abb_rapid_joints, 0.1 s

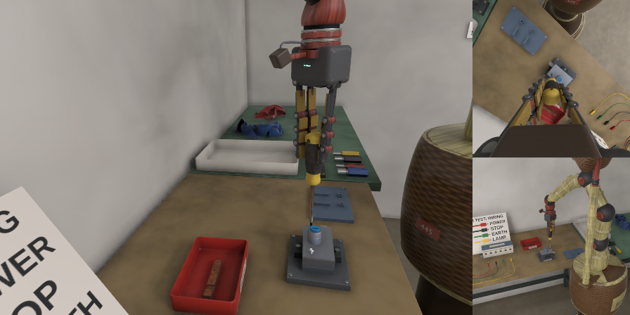R joints 2 -6 38 102 0 46 163, 490 -15 223, 0 0 -100, -26 96 0, 31. Torso joints 261. Camera 753 448 412, -22 -91 -36, -97 25 -4
MoveAbsJ [2.1,-5.8,38.4,101.6,0.1,45.8,162.7], vmax, fine, tool0;
g_MoveTo 30.9;
Set_torso [261.0];

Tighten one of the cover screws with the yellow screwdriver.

MoveAbsJ [1.9,-6.2,38.0,101.7,-0.3,46.4,159.2], vmax, fine, tool0;
g_MoveTo 0.9;
